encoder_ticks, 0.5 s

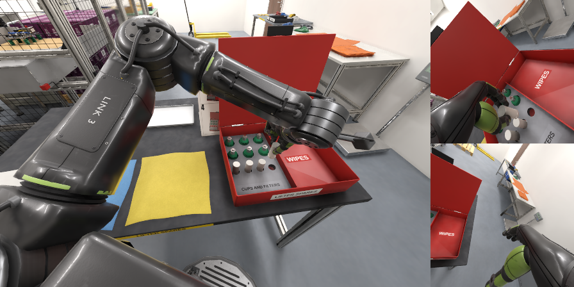R joints -12 132 42 78 119 -82 17, 454 -366 433, 0 0 -100, 100 0 0, 96, tips 15 -12 123, 21 106 124, 4 106 125, -13 107 122, -28 104 102. L joints 114 5 -103 103 70 -91 102, 461 -38 143, 9 14 -99, -99 -10 -11, 15, tips 15 -28 124, 24 -58 125, 6 -59 126, -10 -43 56, -22 -42 51. Torso joints 364. Base. Head 20 46. Camera 98 25 484, 65 24 -72, 34 -94 0
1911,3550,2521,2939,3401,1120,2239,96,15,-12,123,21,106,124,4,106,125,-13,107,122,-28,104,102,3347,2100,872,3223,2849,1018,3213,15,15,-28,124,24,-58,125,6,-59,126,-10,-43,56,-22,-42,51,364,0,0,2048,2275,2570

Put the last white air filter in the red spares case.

1912,3550,2520,2942,3401,1121,2241,96,15,-12,123,21,106,124,4,106,125,-13,107,122,-28,104,102,3278,2040,814,3159,2789,1062,3241,1,16,-43,120,23,-52,123,6,-52,122,-10,-43,56,-21,-41,52,365,0,0,2048,2274,2570
